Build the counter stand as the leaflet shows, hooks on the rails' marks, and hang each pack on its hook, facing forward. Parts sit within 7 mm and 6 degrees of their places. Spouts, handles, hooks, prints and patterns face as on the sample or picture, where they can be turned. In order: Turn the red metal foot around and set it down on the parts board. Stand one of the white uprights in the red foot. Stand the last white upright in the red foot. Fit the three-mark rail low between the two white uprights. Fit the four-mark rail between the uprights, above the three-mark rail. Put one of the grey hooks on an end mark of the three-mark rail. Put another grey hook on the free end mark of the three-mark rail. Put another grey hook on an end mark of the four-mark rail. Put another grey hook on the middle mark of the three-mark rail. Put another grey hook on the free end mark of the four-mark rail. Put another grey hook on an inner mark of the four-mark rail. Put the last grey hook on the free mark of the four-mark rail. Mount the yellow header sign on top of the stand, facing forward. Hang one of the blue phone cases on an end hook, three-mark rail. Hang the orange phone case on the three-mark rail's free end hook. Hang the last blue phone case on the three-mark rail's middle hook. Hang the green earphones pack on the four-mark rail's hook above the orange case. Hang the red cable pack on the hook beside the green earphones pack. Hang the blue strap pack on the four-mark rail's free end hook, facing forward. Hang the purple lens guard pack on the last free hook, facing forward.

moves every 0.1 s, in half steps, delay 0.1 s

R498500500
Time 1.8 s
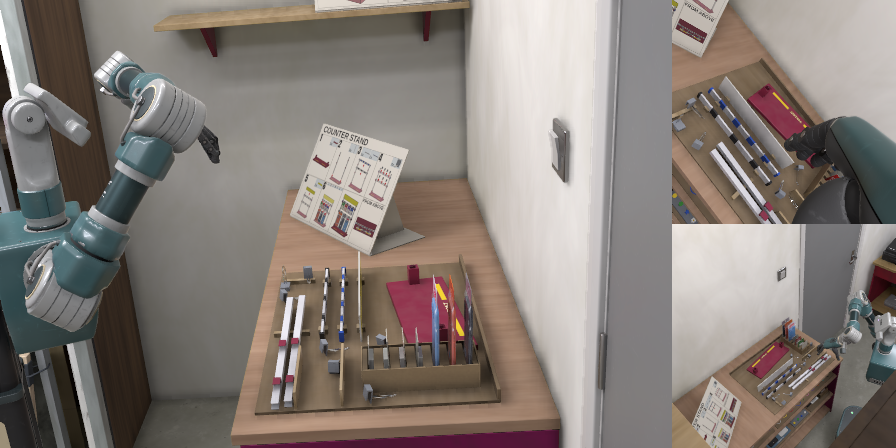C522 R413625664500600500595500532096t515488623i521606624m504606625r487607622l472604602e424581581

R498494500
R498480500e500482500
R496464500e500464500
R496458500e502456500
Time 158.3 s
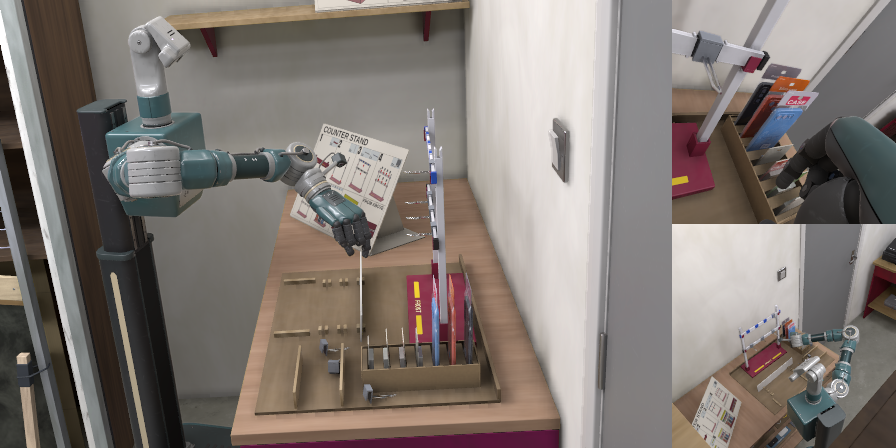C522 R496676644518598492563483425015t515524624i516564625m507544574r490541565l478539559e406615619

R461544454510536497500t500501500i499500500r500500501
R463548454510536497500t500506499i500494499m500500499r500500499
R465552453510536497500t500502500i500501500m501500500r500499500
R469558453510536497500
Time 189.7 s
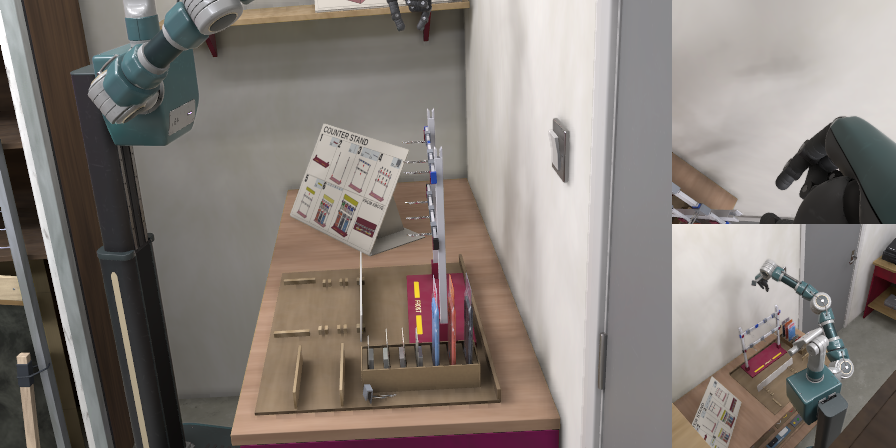C522 R532564665494596472600504492012t515528624i515566626m506544574r490540566l479539559e435545660

hold
hold
hold
hold
B500498502
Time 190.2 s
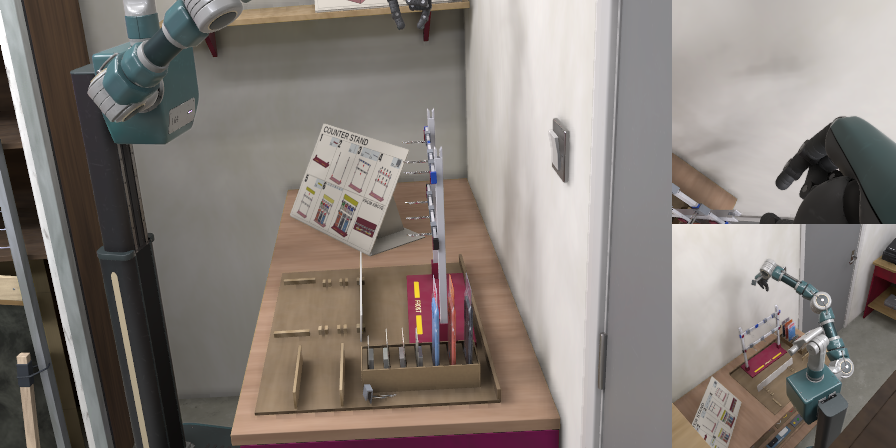C522 R532564665494596472600504492012t515528624i515566626m506544574r490540566l479539559e435544660

B499494507
B497487515
B496481522
B495475528
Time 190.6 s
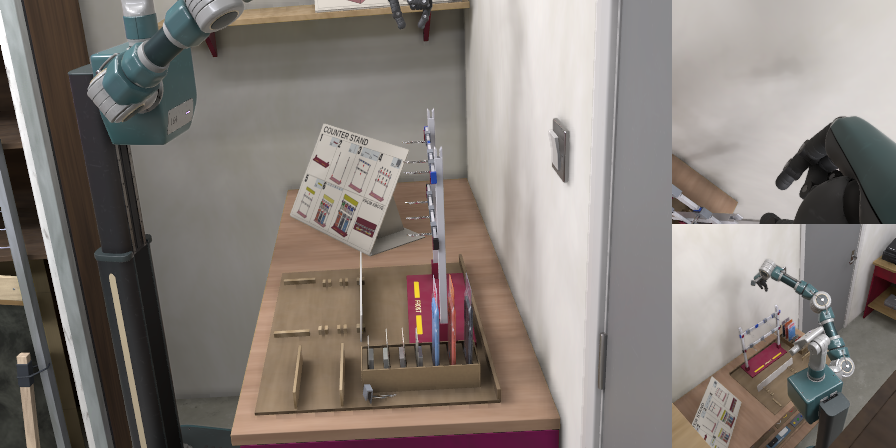C522 R532564667495596471600504495012t515528624i515566626m506544574r490540566l479539559e436544659

B495471534
B494466540
R498500502 B493461546
B493457550
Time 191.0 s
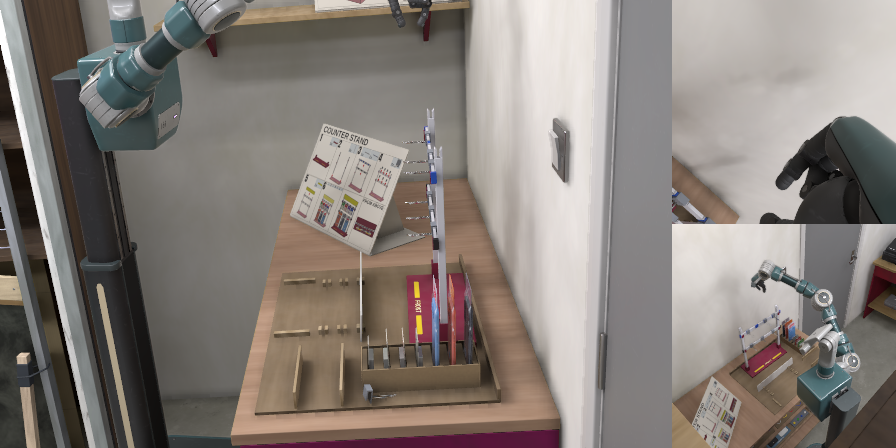C522 R533564672498596471600504505012t515528624i515566626m506544574r490540566l479539559e438544655

B493453555
B492450558
B492447562
B492445564
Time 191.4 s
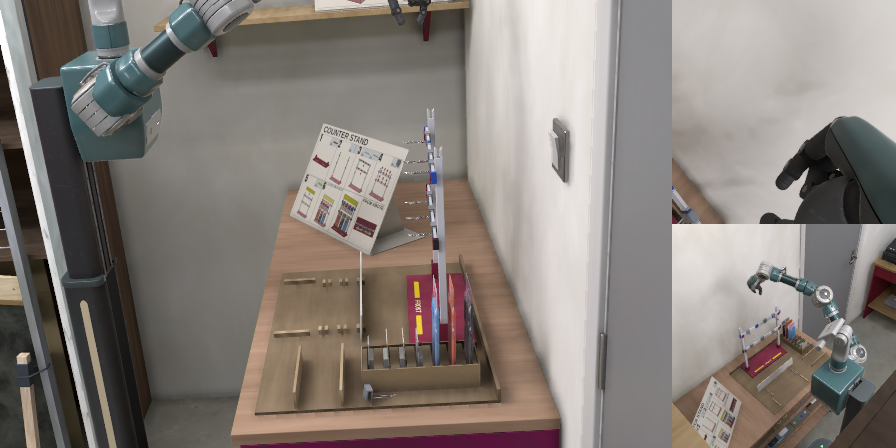C522 R533564680502596471598504521012t515528624i515566626m506544574r490540566l479539559e442544649

B492443566
B491442567
B491442568
B491442568
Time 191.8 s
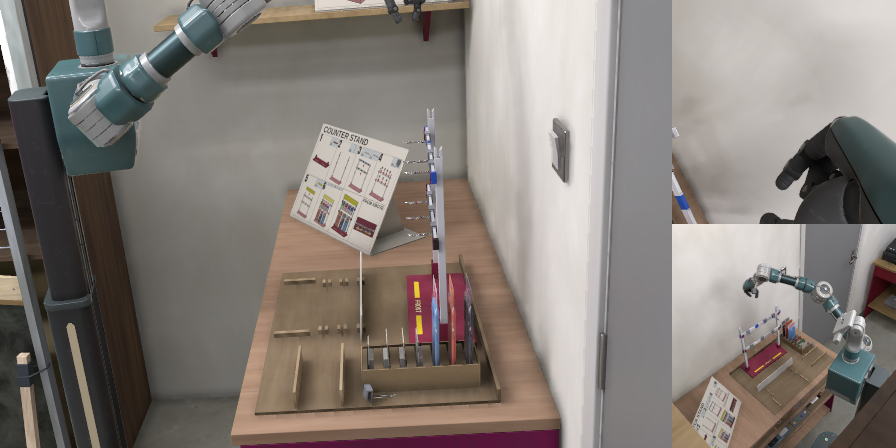C522 R532564690508596472592504540012t515528624i515566626m506544574r490540566l479539559e448545642

B492443567
B492444565
B492447562
B492449560
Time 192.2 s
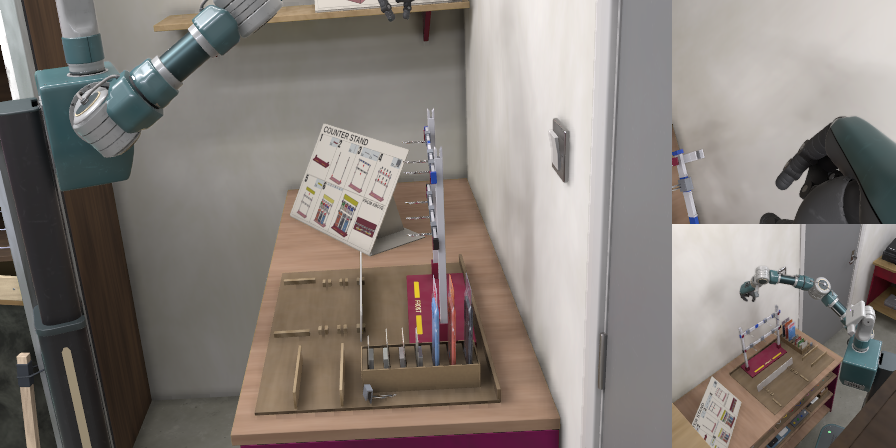C522 R529564700513596474582504556012t515528624i515566626m506544574r490540566l479539559e456545637

B492452556
B493455552
B493460547
B494464542
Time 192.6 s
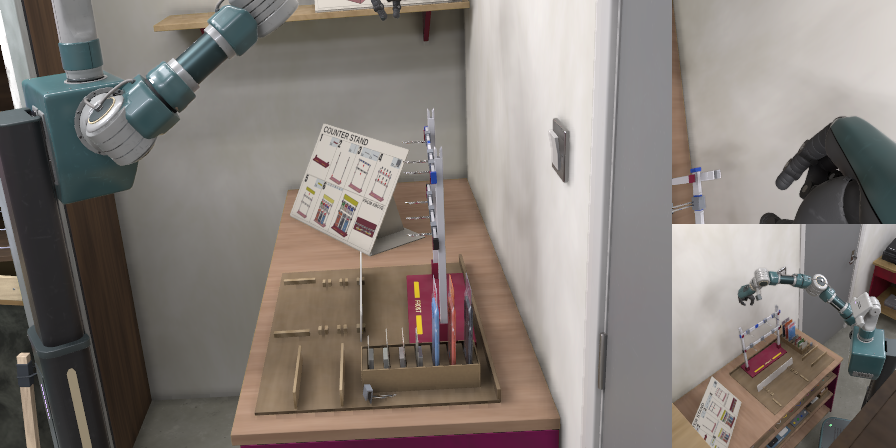C522 R524564707517596477572504569012t515528624i515566626m506544574r490540566l479539559e463544633

B494469537
B495474531
B496480524
B497486517
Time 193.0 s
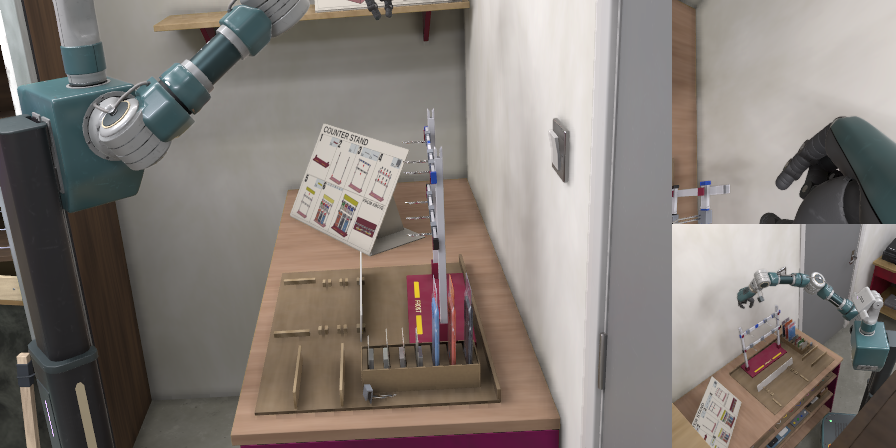C522 R521564712519596478565504576012t515528624i515566626m506544574r490540566l479539559e467544631

B498491510
hold
hold
hold
